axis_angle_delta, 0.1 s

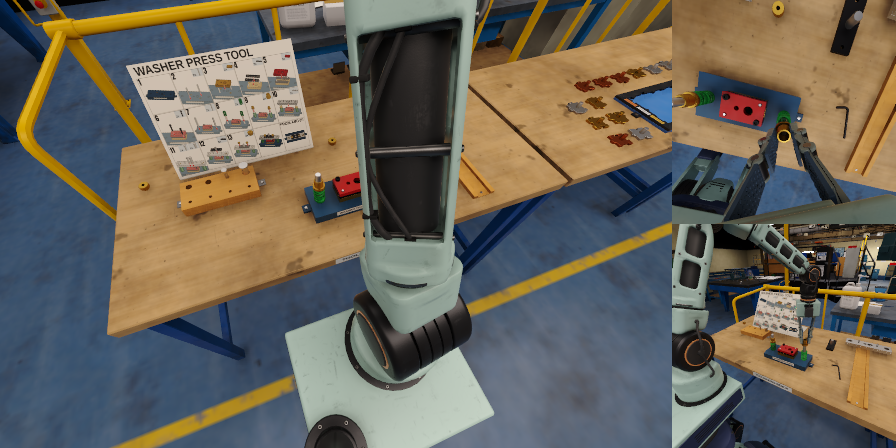R 429 -192 151, -1 0 -100, 50 -87 -1, 22. Base. Camera -15 111 625, 50 -18 -85, -34 -94 0

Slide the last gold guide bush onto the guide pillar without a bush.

position: 0.0 0.0 -0.6; gripper: 1.4
